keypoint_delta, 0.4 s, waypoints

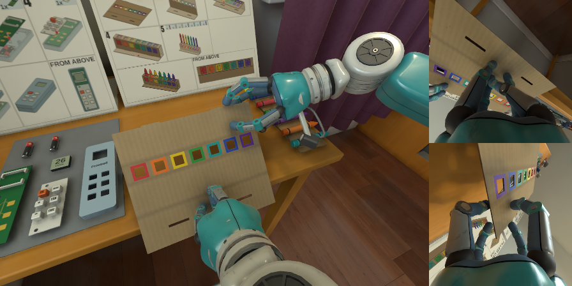R 39 223 283, -90 43 -1, -43 -90 6, 47, tips 0 -30 123, 30 0 123, 0 30 123, -30 0 123. L 0 300 136, -23 67 70, 13 74 -66, 0, tips 0 -20 113, 17 0 130, 0 -24 130, -16 0 130. Base. Head -20 47. Camera 314, 0 73 68, 100 0 0

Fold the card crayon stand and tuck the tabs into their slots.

R491505524502505499498497501t500500500i500500500m500500500r500500500 L480512524510481522509478519t500498498i501500500m500503499r499500501 B500500501 E501499
